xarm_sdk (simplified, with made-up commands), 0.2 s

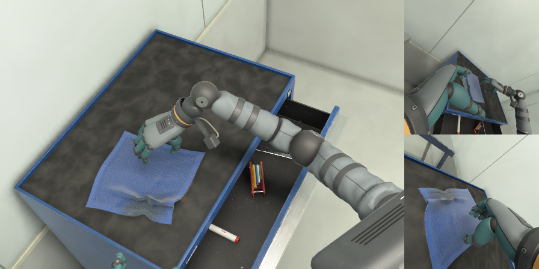R 618 -195 930, 22 0 -98, 61 78 14, 54, tips 15 12 124, 21 81 125, 4 82 125, -12 81 121, -28 83 109. L 445 78 1040, 21 -97 -9, -97 -22 13, 96, tips 15 12 123, 21 -106 124, 4 -106 125, -13 -107 122, -28 -104 102. Camera 147 239 1845, 36 -47 -81, -86 -50 -9
right.set_servo_cartesian([617.7, -195.1, 929.5, 172.0, 9.7, 140.5])
right.set_gripper_position(477)
right.move_thumb(14.6, 12.5, 123.9)
right.move_index(20.9, 81.2, 125.2)
right.move_middle(4.1, 81.6, 125.0)
right.move_ring(-12.2, 81.5, 121.4)
right.move_little(-27.5, 83.5, 109.1)
left.set_servo_cartesian([445.2, 78.4, 1039.6, 123.9, -81.1, -21.2])
left.set_gripper_position(850)
left.move_thumb(15.0, 12.0, 123.1)
left.move_index(21.1, -105.6, 124.2)
left.move_middle(4.0, -106.2, 125.3)
left.move_ring(-12.6, -106.9, 121.5)
left.move_little(-28.2, -104.4, 102.2)

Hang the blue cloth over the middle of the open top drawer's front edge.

right.set_servo_cartesian([620.7, -214.4, 924.0, 173.7, 13.9, 148.3])
right.set_gripper_position(476)
right.move_thumb(14.7, 12.5, 123.9)
right.move_index(20.9, 81.3, 125.2)
right.move_ring(-12.1, 81.0, 121.3)
right.move_little(-27.5, 83.7, 109.1)
left.set_servo_cartesian([445.2, 78.5, 1039.5, 123.9, -81.2, -21.2])
